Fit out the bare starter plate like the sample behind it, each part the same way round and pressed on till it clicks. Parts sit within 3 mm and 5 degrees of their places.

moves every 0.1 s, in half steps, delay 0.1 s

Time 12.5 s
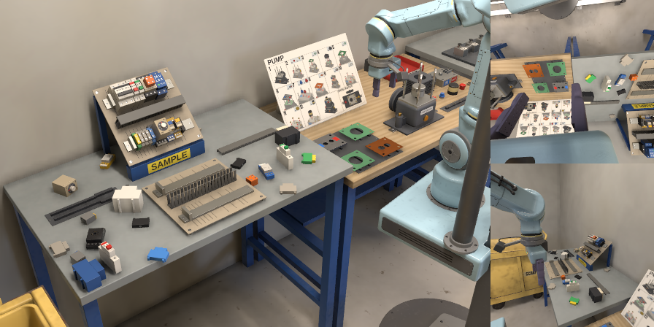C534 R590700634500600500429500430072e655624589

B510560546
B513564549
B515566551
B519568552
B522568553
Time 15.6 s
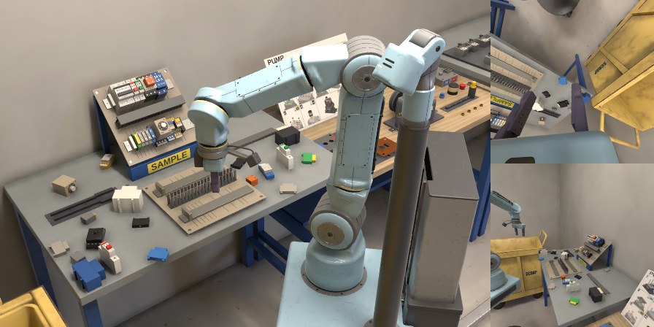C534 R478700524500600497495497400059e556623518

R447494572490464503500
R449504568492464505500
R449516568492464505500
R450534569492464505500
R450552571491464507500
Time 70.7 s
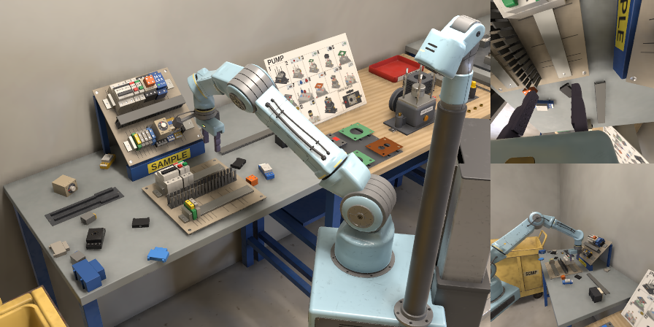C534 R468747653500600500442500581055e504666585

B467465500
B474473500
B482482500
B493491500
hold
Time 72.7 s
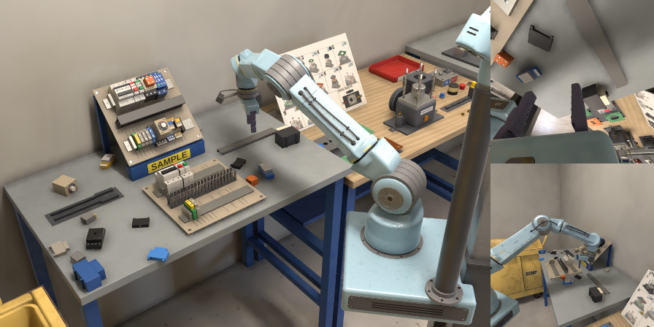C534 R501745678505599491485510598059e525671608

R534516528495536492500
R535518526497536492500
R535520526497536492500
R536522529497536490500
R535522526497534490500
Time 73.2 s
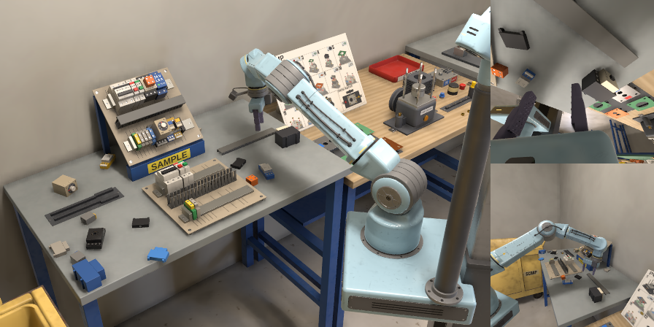C534 R511749685509598485521513597059e526679616

R535520526497534490500
R536520529498536489500
R534520528498536489500
R533516525498534489500
R535514526498534489500
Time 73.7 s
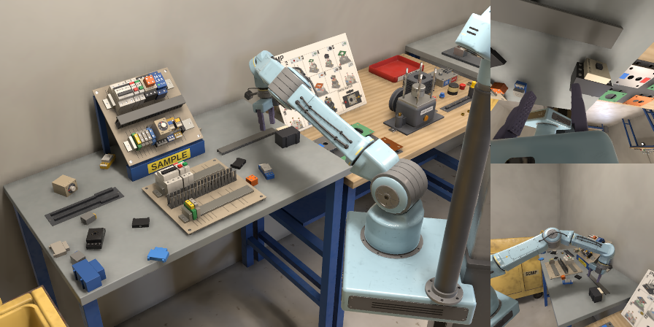C534 R520755693513597479553511584059e529688625

R537514527498536489500
R535514526499534487500
R535512526499532487500
R533510525499532487500
R526506521500526489500
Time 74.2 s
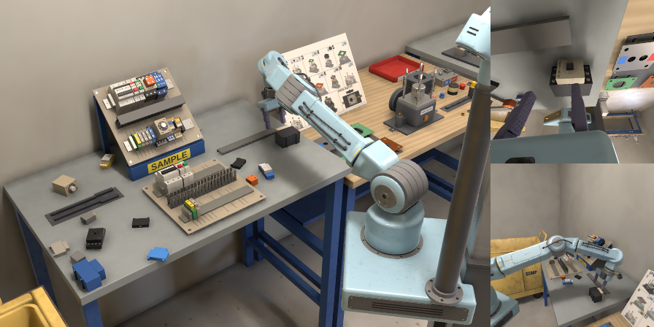C534 R530759700517595473578504562059e535698634

R518506513500518494500
R509504505
R503500503501502498500
hold
R500500500
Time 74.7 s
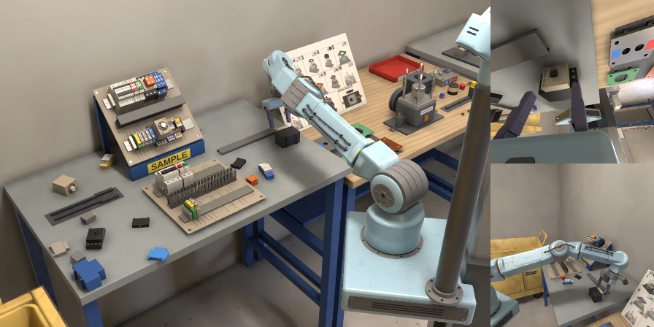C534 R534760703518594470586499551059e538702638

hold
hold
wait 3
R500514496
R498530493
R498538493499498502500
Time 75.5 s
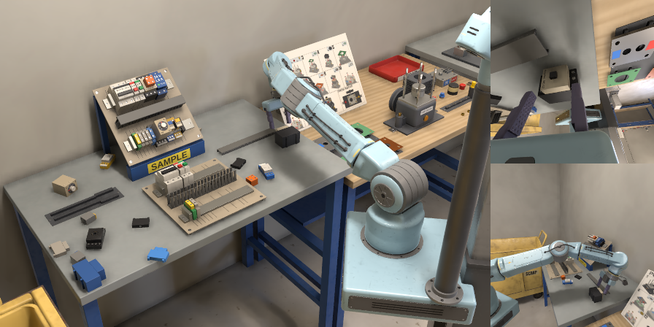C534 R534762702518594470586499551059e538702638

R500536494
R502534494
R502530494
R500518496
R495504496
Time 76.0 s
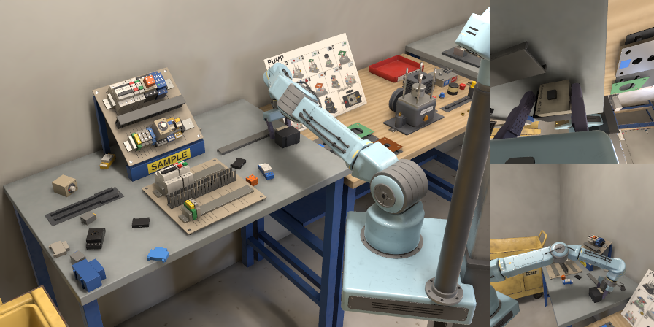C534 R534771701518594470586500551059e535706637

hold
hold
R500500500500500500460
R500500500500500500460
R500500500500500500460
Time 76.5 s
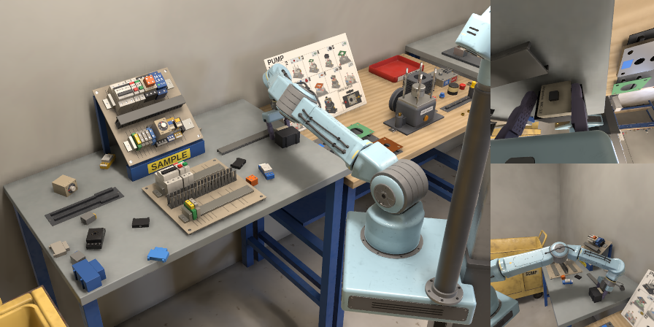C534 R533771700518594470586500551053e535706636

R500500500500500500460
R500500500500500500490
R500500500500500500490
R498498499500500500490
R491484495499496504500
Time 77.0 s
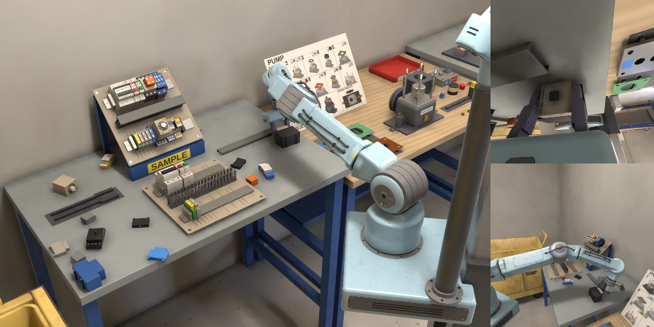C534 R533771700518594470586500551044e535706636

R482468487496492509500
R467468475493486519500
R457480467491480524500
R451488465489478528500
R450488464491478529500
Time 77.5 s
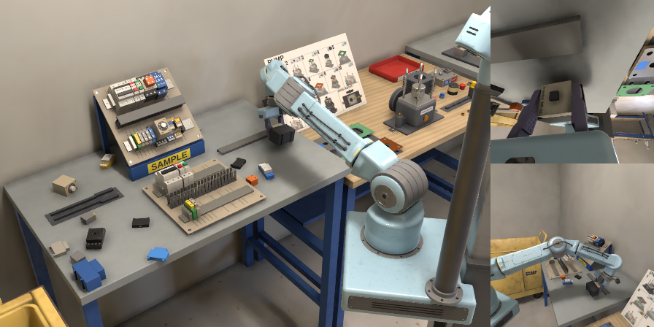C534 R526766695507594467578515561044e533699633

R451488465491478529500
R450486464493478529500
R451484465495478530500
R451484465495478530500
R451482465495478530500
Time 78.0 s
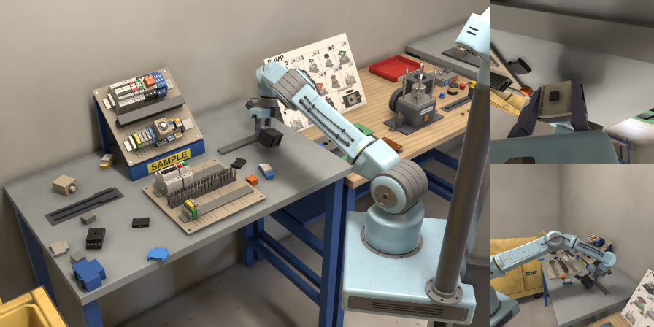C534 R512762685489591461555538574044e532690629

R451482465498478529500
R450478464499478532500
R452476463499480532500
R453476465499480532500
R451476465501480530500
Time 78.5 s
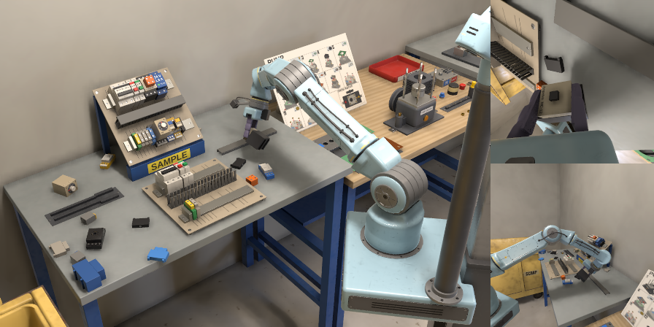C534 R499757675471585455526552582044e532683625

R451478465501482530500
R451474465503482531500
R451474465503482531500
R453476465503482531500
R453478465505484532500
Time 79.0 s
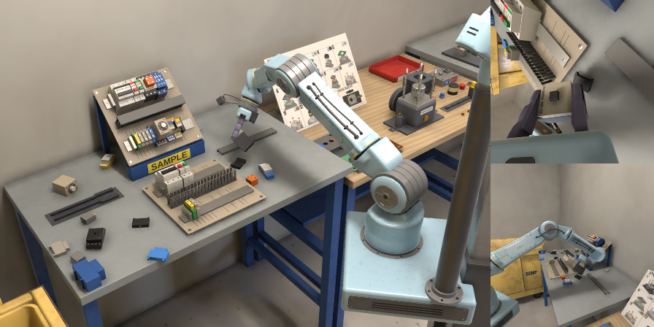C534 R485751665456575451495553585044e533676621

R453478465507484533500
R451480465506484534500
R453488465507486533500
R453490465507486533500
R452492463509486533500
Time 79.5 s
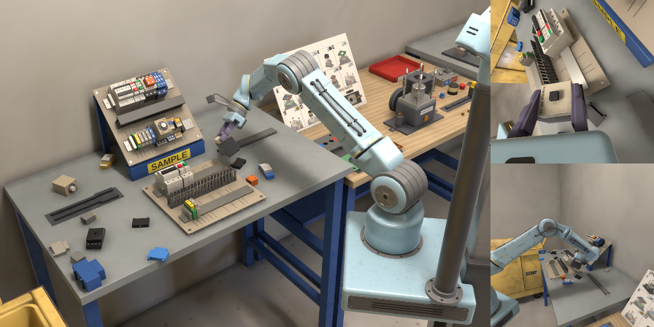C534 R472747655441562448468541585044e534673619

R453496465509488533500
R455500466511488532500
R453502465511488532500
R453502465511490532500
R455502466511492532500e487514499
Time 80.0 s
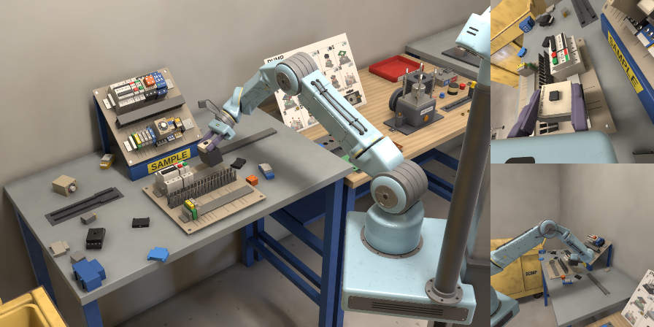C534 R459747645430547446448518583044e533674619

R457504467510492531500e485518499
R463518473509494522500e486522503
R475526482505498515500
R488518491
hold
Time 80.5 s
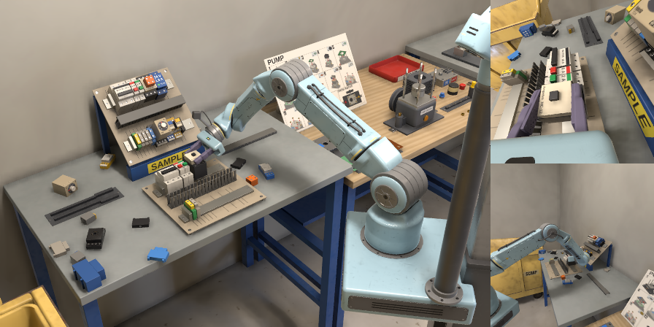C534 R450751638424535445442500581044e529679619

hold
R501498498
hold
R499500497500498500500
R495504496498496499500
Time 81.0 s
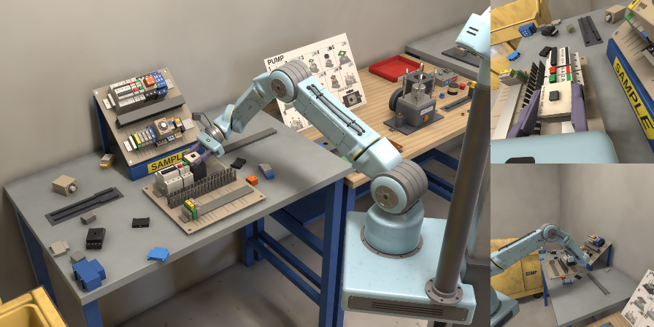C534 R449751638424535445442500581044e529679619

R493508495498496499500
R497510497498498499500
R498510499
R499514497
R497520497
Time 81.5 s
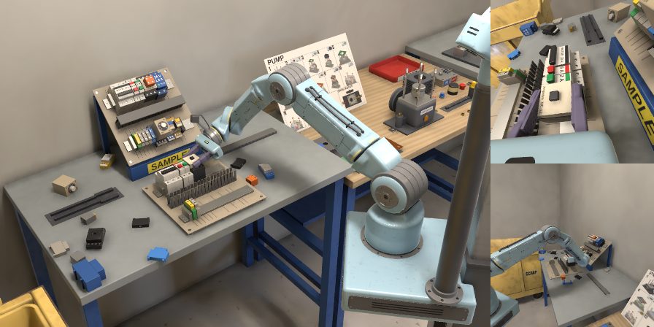C534 R448753637425534443440501580044e528682620

R496530494
R496532494
hold
R497518497
R503504499
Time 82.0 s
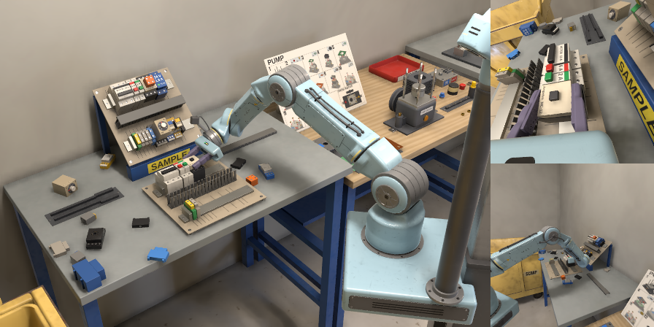C534 R448755637425534443440501580044e527683620

R504496500
hold
hold
R502496501501500498511
hold
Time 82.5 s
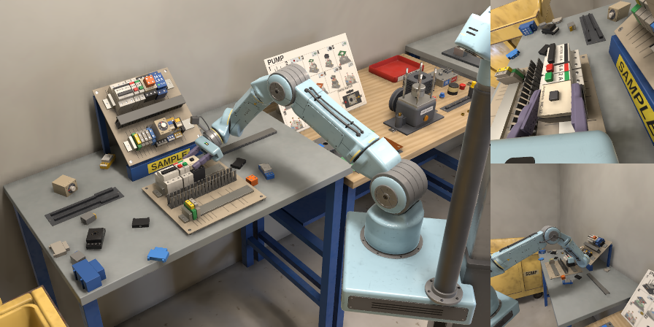C534 R448755637425534443440501580044e528683620

hold
R501500498500498500500
R502498501
R509482510
R516460519
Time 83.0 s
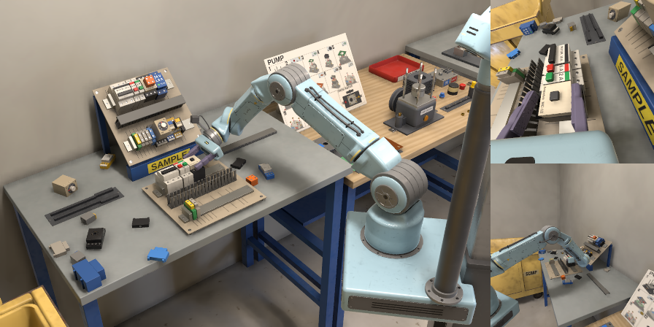C534 R449754637425534443440501580055e528682620

R517432530501504496500
R513418535502510490500
R508416546501516485500
R506424562503522482500
R505448570505526481500
